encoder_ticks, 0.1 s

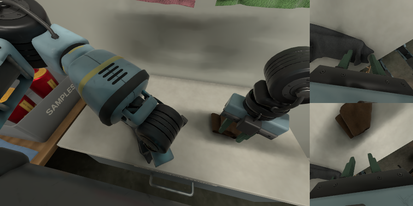R joints 140 45 -101 125 -79 85 -76, 413 -174 895, 0 0 -100, -43 -90 0, 39. L joints 138 14 -111 128 87 -74 57, 349 46 810, 12 8 -99, -82 -56 -15, 53. Torso joints 324. Base. Head 12 50. Camera 216 16 1220, 63 13 -77, 21 -98 0
3643,2562,900,3474,1151,3010,1179,39,3624,2203,780,3507,3035,1208,2701,53,324,0,0,2048,2184,2617

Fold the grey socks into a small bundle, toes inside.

3643,2562,900,3474,1151,3010,1179,39,3619,2204,774,3509,3027,1211,2704,53,324,0,0,2048,2186,2617
